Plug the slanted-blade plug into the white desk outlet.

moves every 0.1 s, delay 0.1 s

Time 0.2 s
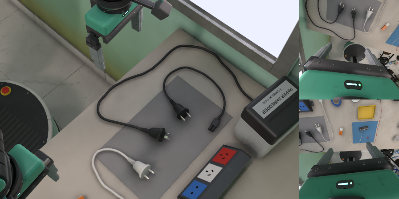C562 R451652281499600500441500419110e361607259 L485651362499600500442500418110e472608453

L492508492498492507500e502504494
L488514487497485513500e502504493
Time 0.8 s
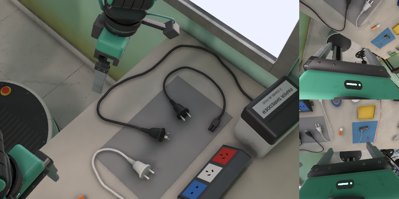C562 R451652281499600500441500419110e361607259 L478661352469594488481482404110e473611450

L488516465502458535500e505517485
R499499500 L495514461505455538500e504518486
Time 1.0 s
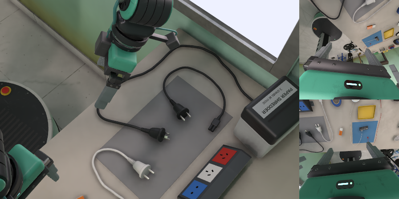C562 R451652281499600500441500419110e361607259 L475665345453585477515482403110e474614448

L504512460508453539500e504520486
L513512462510453540500e504520486
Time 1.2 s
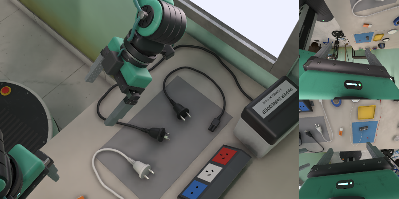C562 R452652281499600500441500419110e361607259 L475669334439567458558502419110e475620444

L521512465511455540500e503518487
L528513469511458539500e502518489
